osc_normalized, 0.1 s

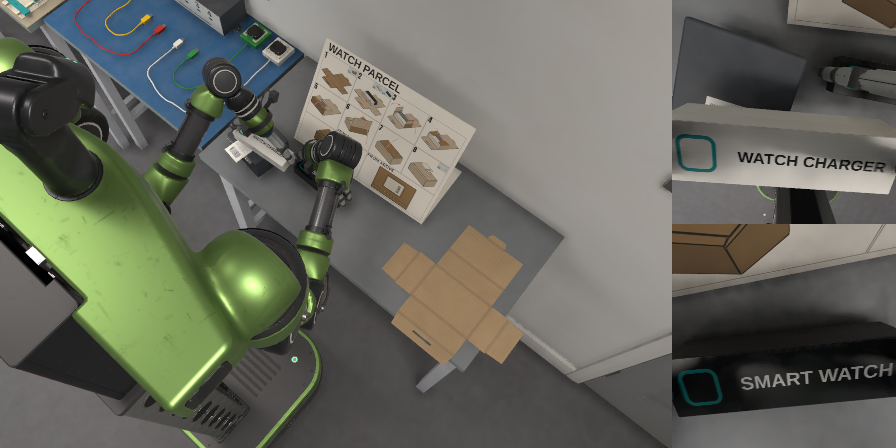R 490 38 24, 0 -2 -100, -3 -100 2, 126, tips 0 -87 137, 12 88 138, -12 88 138. L 434 172 132, 8 1 -100, 7 -100 0, 126, tips 0 88 137, 12 -86 138, -12 -86 138. Base. Camera -6 -431 1349, 30 25 -92, 65 -76 1

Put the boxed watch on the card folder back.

[0.000, 0.000, 0.012, 0.000, 0.000, 0.000, -1.00, 0.000, 0.000, 0.000, 0.000, 0.000, 0.000, 0.000, 0.000, 0.000, 0.000, 0.000, 0.000, 0.000, 0.000, 0.000, -1.00, 0.000, 0.000, 0.000, 0.000, 0.000, 0.000, 0.000, 0.000, 0.000, 0.000, 0.000, 0.000]
